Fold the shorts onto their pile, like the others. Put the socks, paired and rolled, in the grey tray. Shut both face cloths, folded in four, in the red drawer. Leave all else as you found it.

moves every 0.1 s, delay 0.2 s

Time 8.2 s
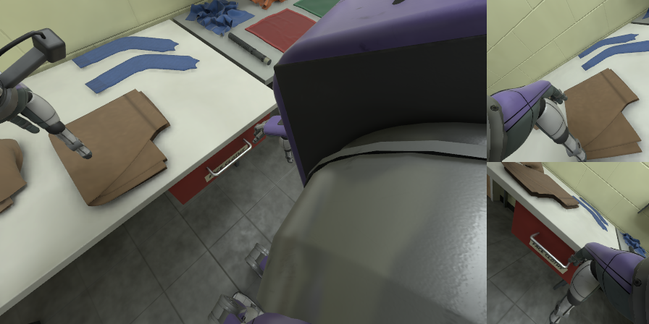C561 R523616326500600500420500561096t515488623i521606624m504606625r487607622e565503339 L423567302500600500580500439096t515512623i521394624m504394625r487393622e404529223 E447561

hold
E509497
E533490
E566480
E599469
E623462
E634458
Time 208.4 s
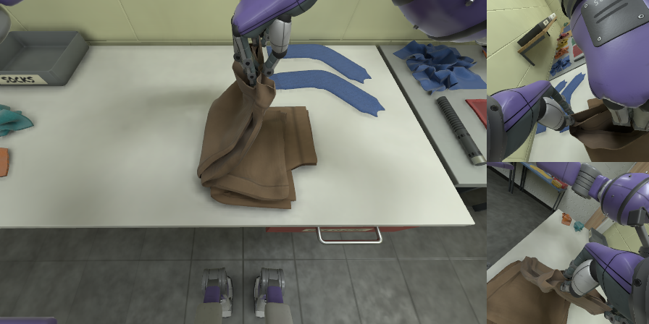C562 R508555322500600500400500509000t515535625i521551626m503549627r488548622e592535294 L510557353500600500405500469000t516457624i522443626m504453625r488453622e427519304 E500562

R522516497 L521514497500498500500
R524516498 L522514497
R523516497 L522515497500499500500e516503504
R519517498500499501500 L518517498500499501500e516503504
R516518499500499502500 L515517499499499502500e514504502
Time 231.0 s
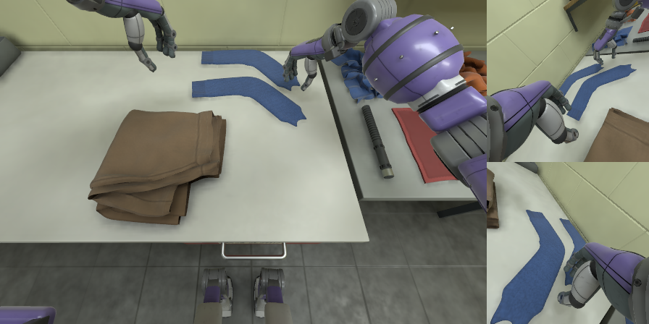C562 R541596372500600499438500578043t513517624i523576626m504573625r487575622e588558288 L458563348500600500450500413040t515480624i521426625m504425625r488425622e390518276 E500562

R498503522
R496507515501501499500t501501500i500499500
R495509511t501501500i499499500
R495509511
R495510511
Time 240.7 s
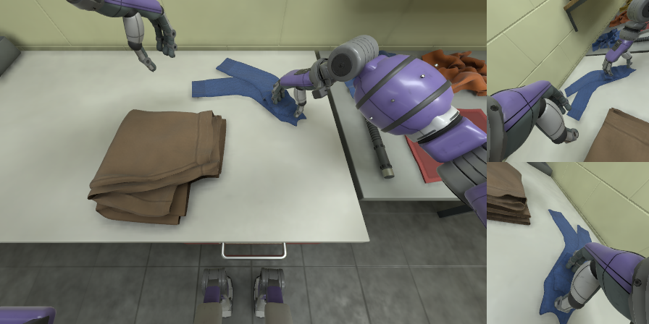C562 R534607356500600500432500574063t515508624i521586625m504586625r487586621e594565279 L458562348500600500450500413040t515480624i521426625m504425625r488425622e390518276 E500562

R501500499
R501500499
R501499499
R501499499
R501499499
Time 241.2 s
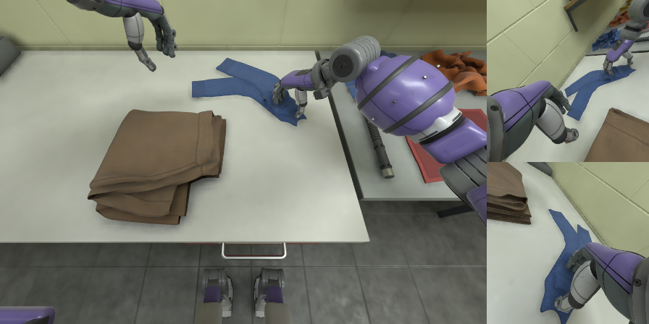C562 R535607356500600500432500574063t515508624i521586625m504586625r487586621e595565279 L458562348500600500450500413040t515480624i521426625m504425625r488425622e390518276 E500562

R501499499
hold
R500499499
R501498499
hold
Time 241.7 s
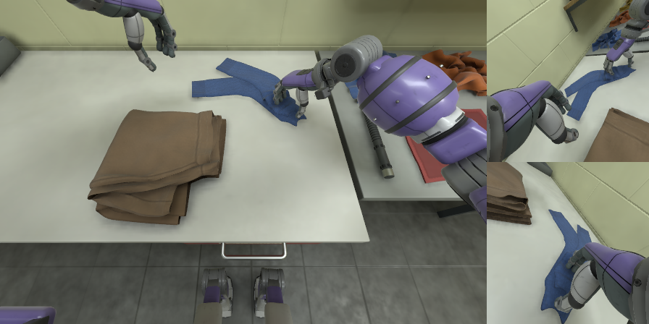C562 R535606355500600500432500574063t515508624i521586625m504586625r487586621e595564278 L458562348500600500450500413040t515480624i521426625m504425625r488425622e390518276 E500562

hold
hold
R498502502501500501500
R496504504
R497505503501500501500
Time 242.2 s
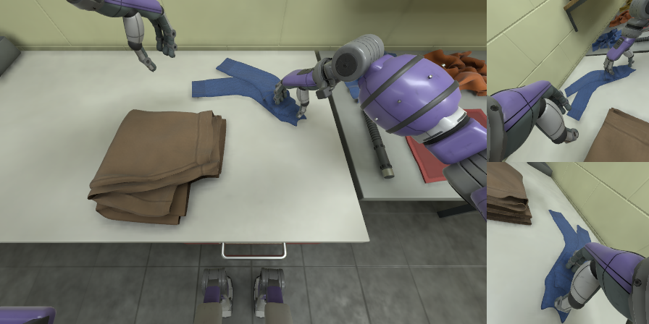C562 R536606355500600500432500574063t515508624i521586625m504586625r487586621e596564278 L458562348500600500450500413040t515480624i521426625m504425625r488425622e390518276 E500562

R499505501
R500506500
R500506500
hold
hold
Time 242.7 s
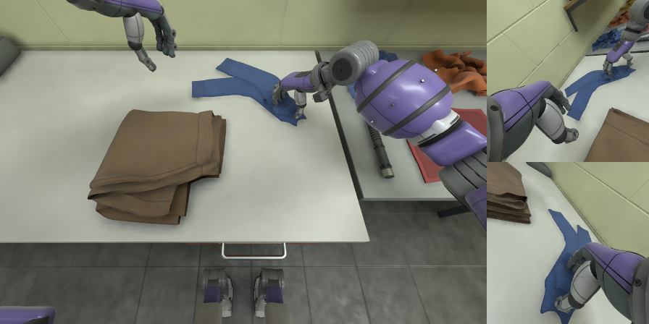C562 R535609356499600501432498574063t515508624i521586625m504586625r487586621e595566278 L458562348500600500450500413040t515480624i521426625m504425625r488425622e390518276 E500562

hold
Rt500506500i500494500m500495500r500495500
hold
Rt500506500r500495500
Rt500505500i500495500m500496500r500495500
Ri500495500m500496500r500495500
Rt500504500i500495500m500496501r500495500
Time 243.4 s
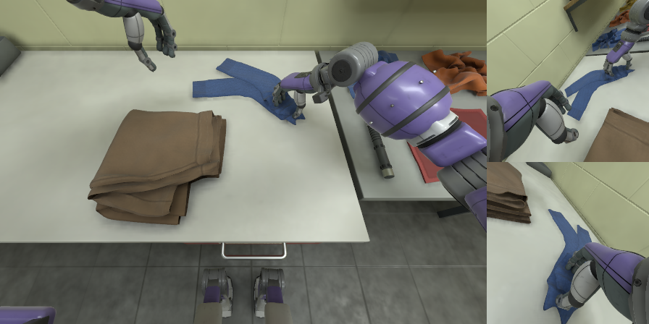C562 R535609356499600502432498574054t515513624i521581625m504582625r487582621e595566278 L458562348500600500450500413040t515480624i521426625m504425625r488425622e390518277 E500562

Rt500504500i500495500m500496501r500495500
Rt500504500i500495500m500496500r500495500
R500502499t500504500i500495500m500495500r500495500
Rt500504500i500495500m500495500r500495500
Rt500504500i500495500m500496500r500495500
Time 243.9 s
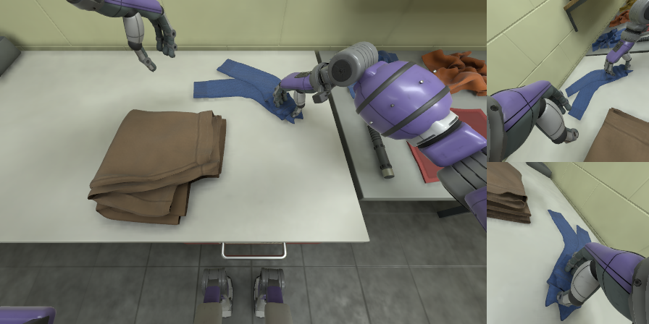C562 R535609356498600502432498574042t515519624i521575625m504576625r487574621e595566278 L458562348500600500450500413040t515480624i521426625m504425625r488425622e390518277 E500562

Rt500504500i500495500m500495500r500495500
Rt500504500i500495500m500495500r500495500
Rt500504500i500495500r500495500
Rt500504500i500495500m500496500r500495500
Rt500504500i500495500m500496500r500495500
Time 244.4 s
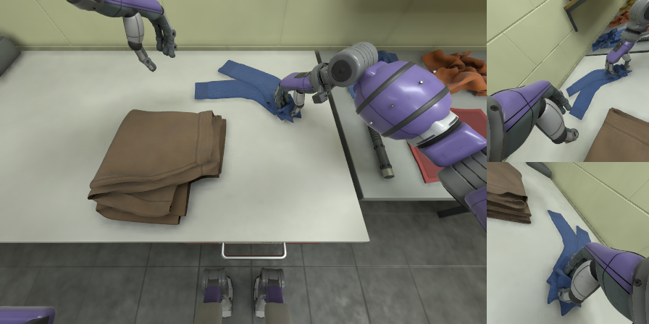C562 R534609356498600502432498574030t515524624i521569625m504569625r487566621e595566278 L458562348500600500450500413040t515480624i521426625m504425625r488425622e390518277 E500562

Rt499504500i500495500m500496500r500495500
Rt499505500i500495500m500496500r500495500
Rt500505500i500494500m500496501r500495500
Rt500505500i500494500m500496501r500495500
Rt500505500i500494500m500495500r500495500
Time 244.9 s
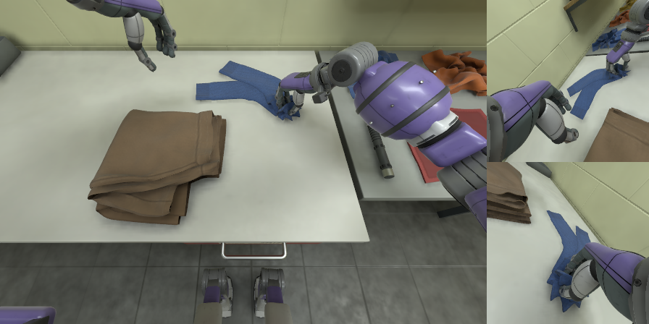C562 R534609356498600502432498574018t515530624i521562626m504563625r487558622e595566278 L458562348500600500450500413040t515480624i521426625m504425625r488425622e390518277 E500562

Rt500505500i500493500m500494500r500495500
Rt500506500i500493500m500495500r500495500
Rt500506500i500492499m500495500r500494500
Rt500507500i500492498m500494500
Rt500509499m500494500
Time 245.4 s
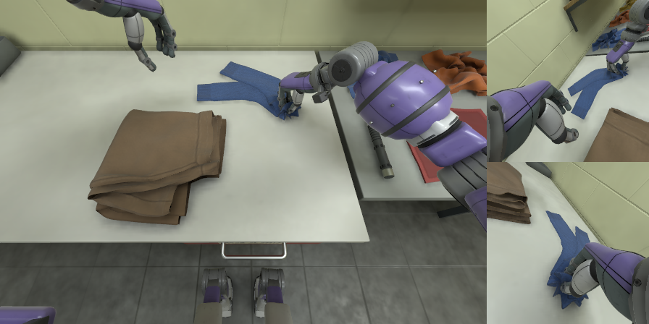C562 R534609356498600502432498574005t515535625i521555627m504556626r487551622e595566278 L458562348500600500450500413040t515480624i521426625m504425625r488425622e390518277 E500562

Rt500505499i499497499m500494500
Rt501513496i498493497m501496498
Rt503529488i497484493m501492495
Rt505543479i497477489m501489493
Rt506547474i495475487m501488493
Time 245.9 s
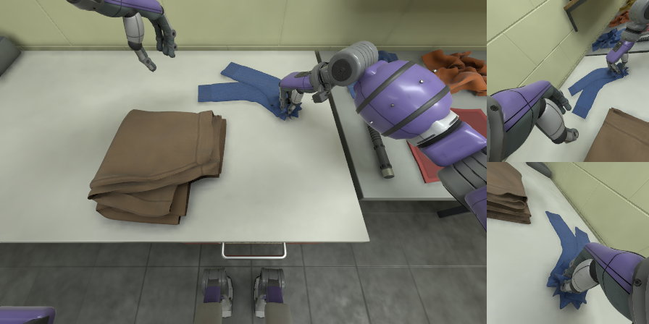C562 R534608356499600502432498574001t515535626i521551626m503551626r487547622e595566278 L458562348500600500450500413040t515480624i521426625m504425625r488425622e390518277 E500562

Ri493478489
Rt507545475i495476487
hold
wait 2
R501496500
R501489500
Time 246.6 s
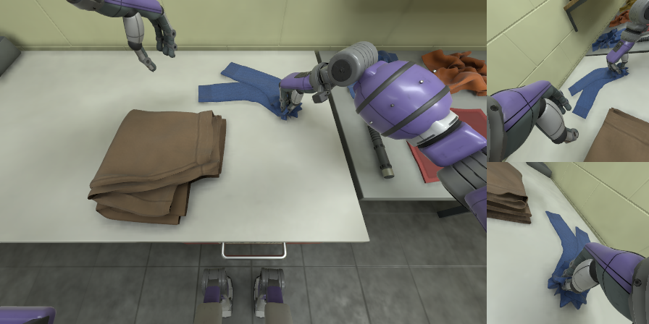C562 R534609356499600501432498574000t513539625i522550626m502550625r487546622e595566278 L458562348500600500450500413040t515480624i521426625m504425625r488425622e390518277 E500562

R500485501
R499483501
R495479503500499500500
R491476506500498500500
R488474507500497500500
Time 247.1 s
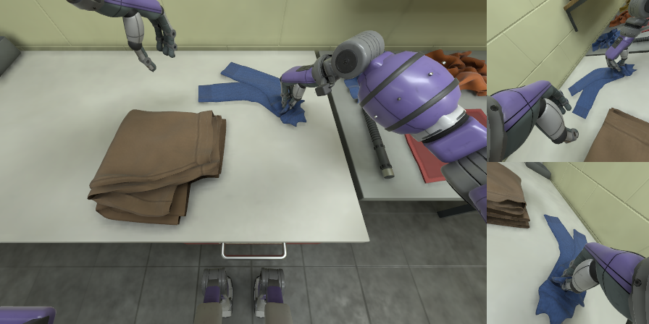C562 R534603356499600501432498574000t513539625i522550626m502550625r487546622e595564279 L458562348500600500450500413040t515480624i521426625m504425625r488425622e390518276 E500562

R489475507499496500500
R489474507499496499500
R488474507500497499500
R488475507500497500500
R489475507500497500500i496474486
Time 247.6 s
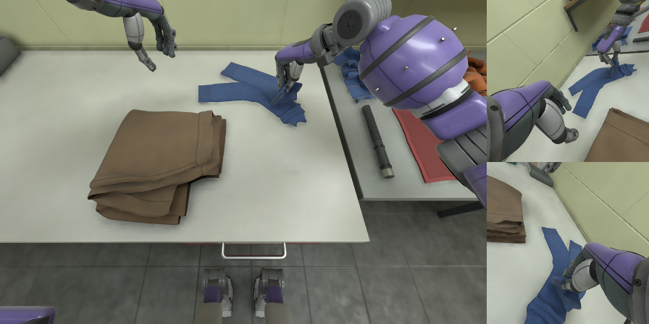C562 R529590359499600500428499569000t513539625i522550626m502550625r487546622e591559286 L458562348500600500450500413040t515480624i521426625m504425625r488425622e390518276 E500562

R488474508500497500500
R489477507500497499500
R493485504
hold
hold
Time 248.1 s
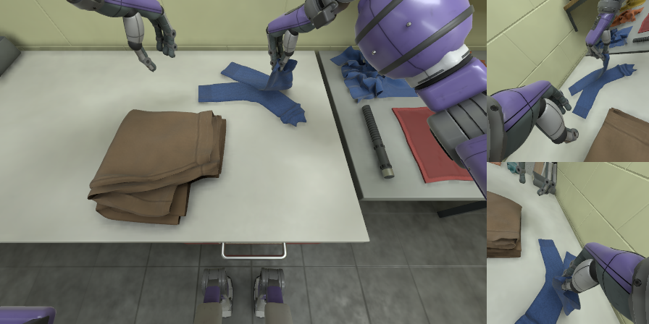C562 R523576363500600500424500565000t513539625i522550626m502550625r487546622e585552293 L458562348500600500450500413040t515480624i521426625m504425625r488425622e390518276 E500562

hold
hold
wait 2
R501501499 L500501501
R506504492499501500500e510500494 L503503507500499500500
R512508485499502500500 L505507514
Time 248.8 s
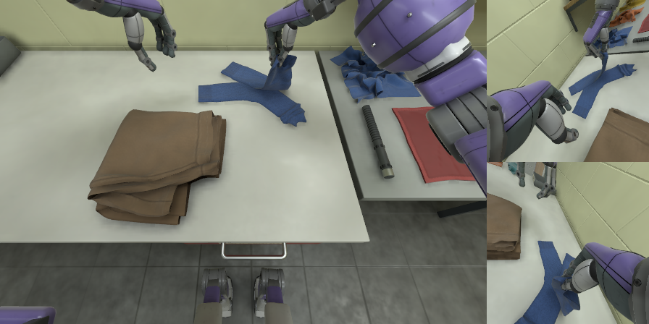C562 R522575364500600500424500565000t513539625i522550626m502550625r487546622e584551294 L458562348500600500450500413040t515480624i521426625m504425625r488425622e390518276 E500562

R516509481500503501500 L507508517500499500500
R516510481500503501500 L507509518500498500500
R516509481500503500500 L507508517
R515510481500503500500 L506508517
R513511482500503500500 L506508518501499500500
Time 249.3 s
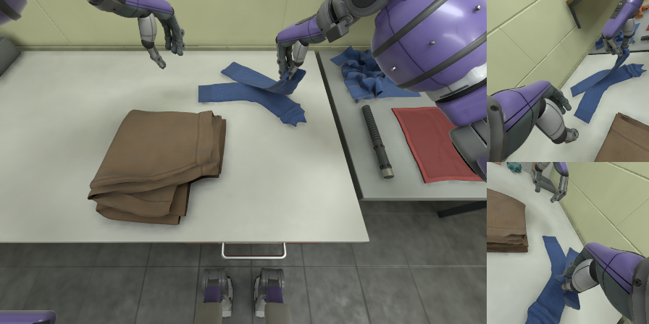C562 R529579355500600500427500568000t513539625i522550626m502550625r487546622e592554287 L460566356500600500452500412040t515480624i521426625m504425625r488425622e394519282 E500562

R511512483 L506508518501498500500
R511513484499502500500 L506508517500498500500
R510513485499502500500 L506508517500498500500
R510513485 L507508517
R510513484500501500500 L507508517501499500500e514501512
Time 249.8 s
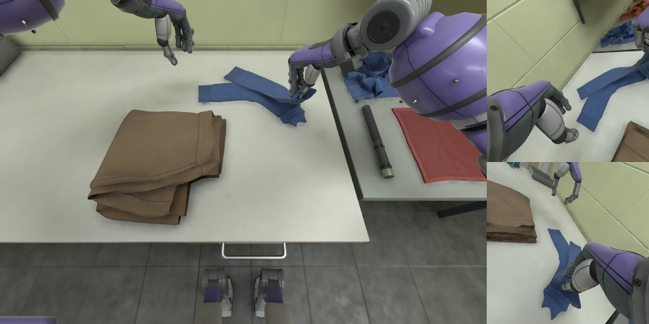C562 R536585346499600500430500572000t513539625i522550626m502550625r487546622e601557278 L464571365500600500454500411040t515480624i521426625m504425625r488425622e401521288 E500562

R510513483500502500500 L507508517501498500500
R509512484 L506507516
R506507492500501500500 L503504510500499500500
hold
R500500500
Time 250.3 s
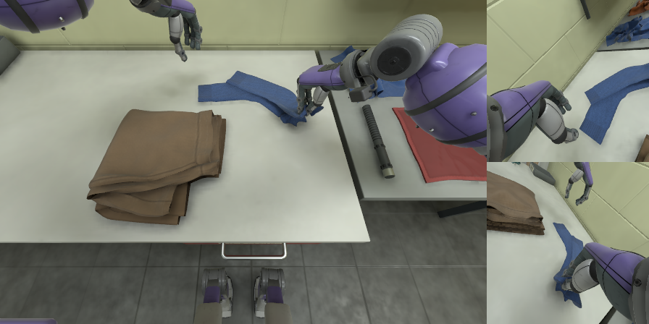C562 R541591337500600500432500573000t513539625i522550626m502550625r487546622e608558269 L467574374500600500457500410040t515480624i521426625m504425625r488425622e408522294 E500562

L500500500
hold
L506505504500501500500t500499500r500503500
L519515512500502500500t501492499i500503500m500502500
L529522518500503500500t500498500i500501500m500501500r500502500
L533525520500503500500t500495500i500502500m500501500
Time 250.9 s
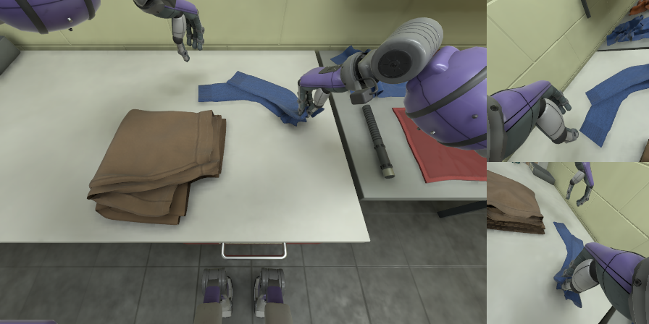C562 R541592337500600500432500574000t513539625i522550626m502550625r487546622e609558268 L469576376500600500456500410039t515480624i521426625m504425625r488427622e410523296 E500562

L533525521501503500500t501488498i500507499m500504499
L532524520501502500500t500499500i500501500m500501500e542513516
L532524520501503500500t500505500m500501500e546513514
L532524521501503501500
L528527518t500505501
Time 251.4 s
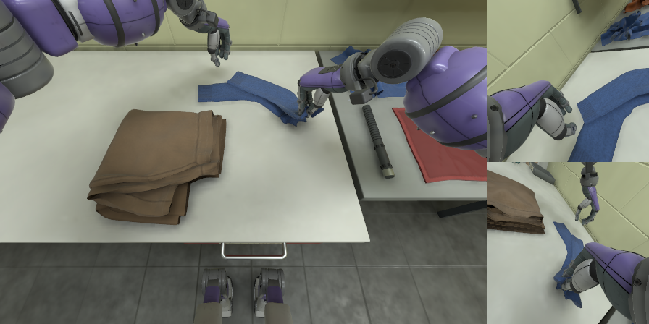C562 R541592337500600500432500574000t513539625i522550626m502550625r487546622e609558268 L487589386500600500451500413026t516471623i521431625m504429625r488428622e429531304 E500562

L521531514501501500500
L512530509
L505523504
L501515502
L500512501
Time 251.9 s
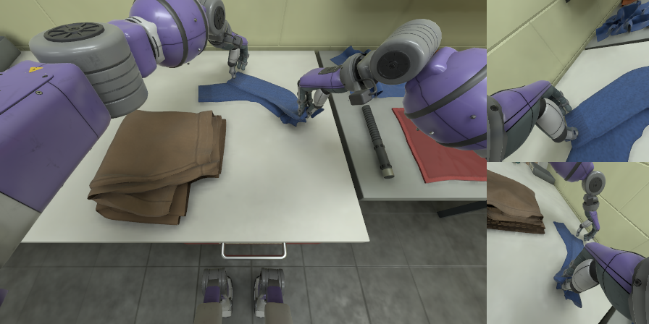C562 R541592337500600500432500574000t513539625i522550626m502550625r487546622e608558268 L498604393500600500449500414035t515478625i521429625m504428625r488428622e455541307 E500562

L500510500
hold
hold
L500501500
hold
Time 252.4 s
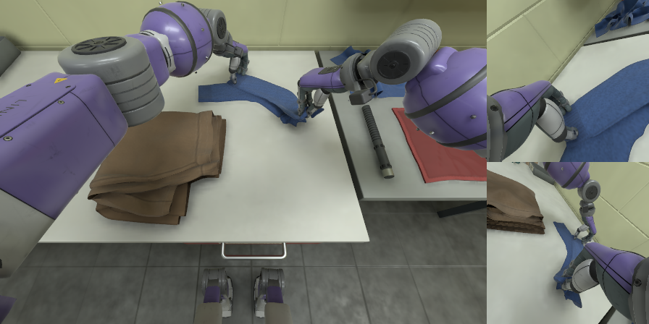C562 R541592337500600500432500574000t513539625i522550626m502550625r487546622e609558268 L498609393500600500449500414035t515478625i521429625m504428625r488428622e460544306 E500562

hold
Lt500495499i500503500m500503500r500504500
Lt500494500i500504500m500504500r500505500
Li500504500m500504500r500505500
Lt500496500i500504500m500504500r500505500
Lt500496500i500504500m500504500r500505500
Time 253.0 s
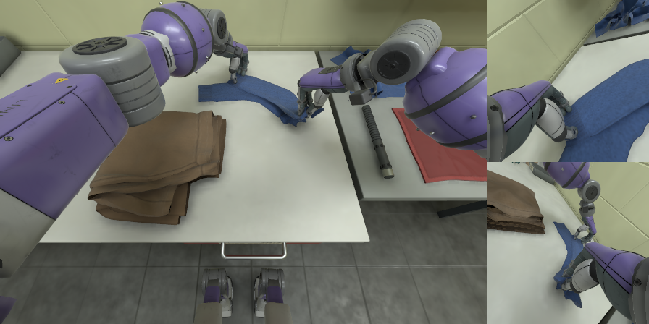C562 R541592337500600500432500574000t513539625i522550626m502550625r487546622e609558268 L498609393500600500449500414029t515475624i521431625m504431625r488431622e460544306 E500562

Lt500495500i500504500m500504500r500505500
Li500504500m500504500r500505500
Lt500496500i500504500m500504500r500505500
Lt500495500i500504500m500504500r500505500
Lt500495500i500505500m500504500r500505500
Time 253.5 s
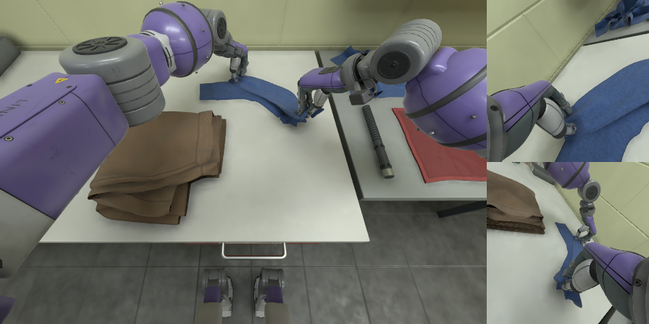C562 R541592337500600500432500574000t513539625i522550626m502550625r487546622e609558268 L498609393500600500449500414018t515469625i521437625m504437625r488438622e460544306 E500562

Lt500495500i500505500m500504500r500505500
Lt500495500i500505500m500504500r500505500
Lt500494500i500505500m500505500r500505500
Lt500494500i500505500m500505500r500505500
Lt500493499i500506499m500505500r500506500
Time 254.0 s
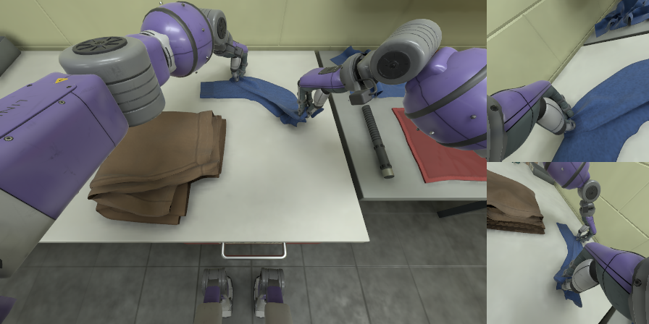C562 R541592337500600500432500574000t513539625i522550626m502550625r487546622e609558268 L498609393500600500449500414005t515463625i521444626m504443625r488446622e460544306 E500562

Lt500492499i500507499m500505500
Lt500497499i500507498m500506500
Li500503499m500507499
Lt501483494i499510496m501505497
Lt503468487i498517493m501508495
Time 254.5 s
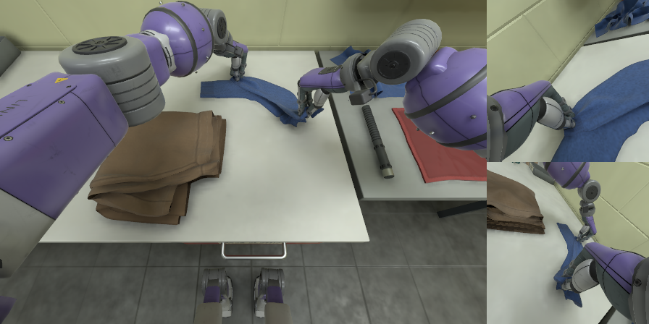C562 R541592337500600500432500574000t513539625i522550626m502550625r487546622e609558268 L498609394500600500449500414000t515462626i522447626m503448627r487453622e460544306 E500562

Lt506455476i497525487m502511492
Lt506456476i498526487
hold
Lt507457476i498527486
hold
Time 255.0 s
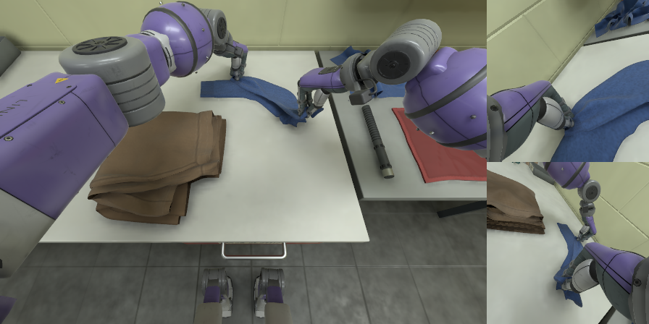C562 R541592337500600500432500574000t513539625i522550626m502550625r487546622e609558268 L498609394500600500449500414000t514459625i520447626m501450625r488453622e460544306 E500562

hold
L499492500500499500500t507459476
L497483499500498500500
L496478498500498500500
L497480497500498500500
L499487498
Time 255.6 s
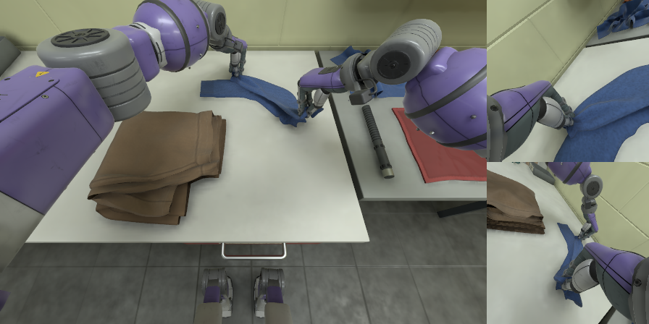C562 R541592337500600500432500574000t513539625i522550626m502550625r487546622e609558268 L497604393500600500451500413000t514457625i522447626m501449625r488453622e455542306 E500562

hold
hold
hold
hold
R499499505 L494496499500496500500
R498499510 L489492497500491499500e481488501
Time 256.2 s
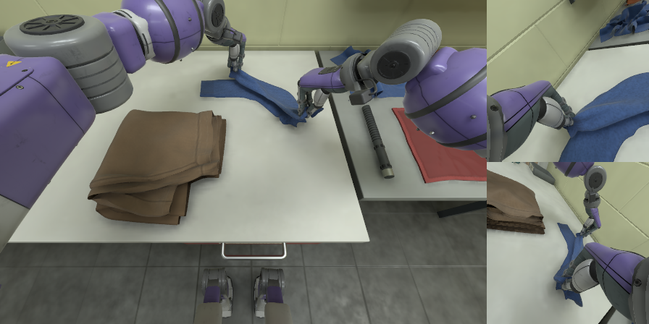C562 R541592337500600500432500574000t513539625i522550626m502550625r487546622e609558268 L496600392500600500452500412000t513457625i522447626m501449625r488453622e450539307 E500562

R498498511 L485490497500489499500
R498498511 L485491496499490500500
R498498512 L486491496499490500500
R498499512 L486491497500490500500
R498502513 L483496495500489500500
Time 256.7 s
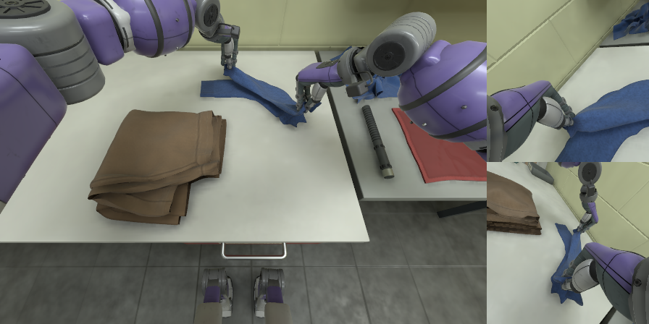C562 R540592342500600500432500574000t513539625i522550626m502550625r487546622e606559271 L491596391500600500465500406000t514457625i522447626m501449625r488453622e442534307 E500562

R497505515500499500500 L480501493500489500500
R496506516 L479505492500488500500
R497507515501499500500 L479506493500488500500
R497507515501498500500 L479505492500488500500
R497507514 L480505492499489500500
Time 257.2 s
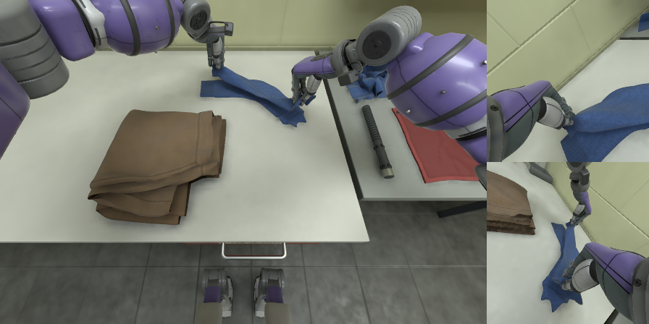C562 R539593349499600499431500573000t513539625i522550626m502550625r487546622e601560276 L482595388500600500484500401000t513457625i522447626m501449625r488453622e433531305 E500562

R499509507 L486508494499493500500e492499497
R501512499 L493512495e497501500
R503514494 L497513496500499501500
R503512494 L497512496
R502507497 L498507498500499500500
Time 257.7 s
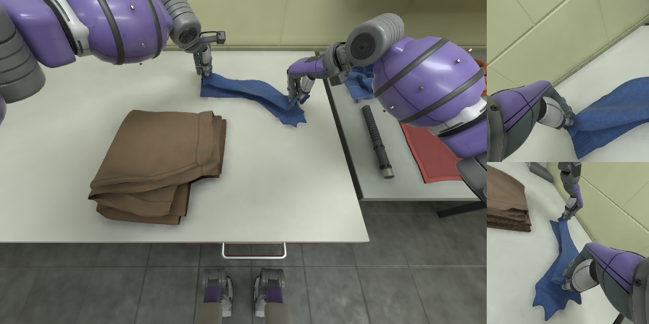C562 R538598354499600500430500572000t513539625i522550626m502550625r487546622e598561278 L473599385500600500499500400000t514456625i522447626m501449626r488453622e427531304 E500562

L499503499
hold
hold
hold
R500505499 L500505499
R500510498 L500510497
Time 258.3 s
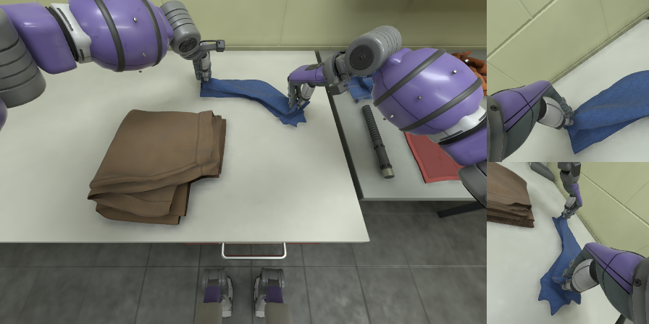C562 R539601352499600500430499572000t513539625i522550626m502550625r487546622e599563276 L472602384500600500501500400000t514456625i522447626m501449626r488453622e426532303 E500562

R500513498499501500500 L500512496
R500512498t507543476i496475487r500501500 L500510496t507461477i496526487r500499500
R500508499t505530486i498486493m502496497r499508501 L500507497t505474487i498516493m503506496r499493501
Rt503502497i499508500m502513500r499521502 Lt502501497i499496498m503490499r499484501
Rt502480499i499522500m501523501r498529502 Lt501520500i499483500m502485500r499477500
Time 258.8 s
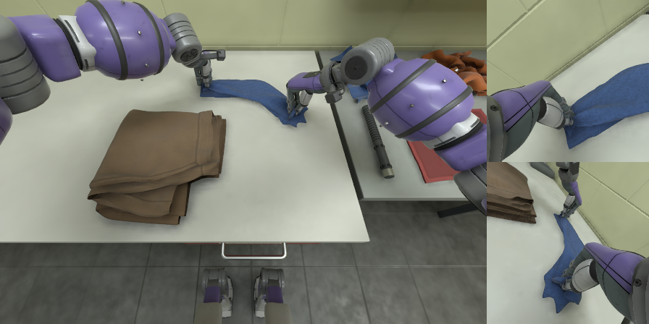C562 R539606351499600499431500572000t513539625i522550626m502550625r487547622e599564275 L472607382500600500501500400000t514456625i522447626m501449626r487453622e426535303 E500562

Rt502475500i498525500m502522501r501519500 Lt501524500i497480499m501484499r500483500
Rt500477500i499520499m501516500r502508498 Lt501524500i498482499m501485500r501491499
Rt500491500i500508500m501506500r502503498 Lt500510500i499493499m500492500r501495499
Ri500501500 Lt500502500i500499500
Rt500501500
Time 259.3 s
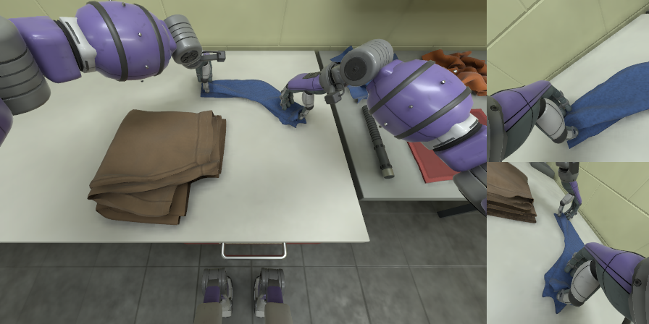C562 R539606352499600499431500572043t515518624i521576625m504575625r487573622e599565275 L472607382500600500501500400037t516480624i521427625m504429625r487430622e426535303 E500562

Rt500501500r500501500
hold
L500501500
hold
hold
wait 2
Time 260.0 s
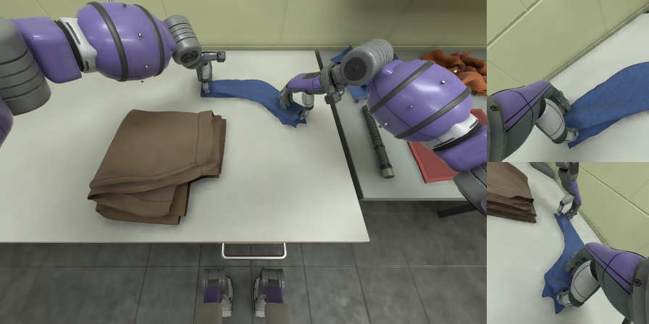C562 R539606352499600499431500572043t515518624i521576626m504576626r488576622e599565275 L472607382500600500501500400038t516480624i521427625m504427625r487427621e426535303 E500562

R500501500
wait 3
R502493498500501500500t500495500i500505500m500505500r500506500e505494499 L500490500t499502500i500497500m500497500r500497500
R504487496t500492500i500508500m500508500r500509500 L500480500500501500500
R505483496501501500500 L500475500r500497500
R504485496500501500500t500499500i500501500m500501500r500501500 L498477498500502500500t500501500
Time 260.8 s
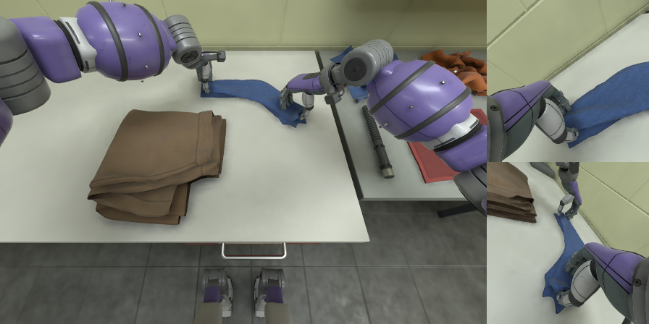C562 R539606351500600499431500573045t515517624i521577626m504577626r488577622e599564275 L472606382500600500501500400038t515480624i521427625m504426625r487427621e425534303 E500562

R503488497t500496500i500503500m500503500r500503500 L488474490500506500500
R503492497 L477472479500510500500e463480483
R502493497 L470470474500511500500e457479476
R502493497 L470471472499512500500e459484473
R503493497 L471471473499512500500e463486472
